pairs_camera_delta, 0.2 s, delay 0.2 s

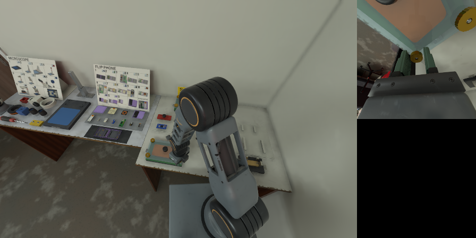R 5 220 754, 0 64 76, 69 -55 46, 32. Base. Camera 1583, 0 -64 -77

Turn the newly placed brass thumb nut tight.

position x=+0 y=+0 z=+0 rotation rx=+0.0 ry=-35.0 rz=-41.4 | base forward=+0 left=+0 turn_left=+0.0
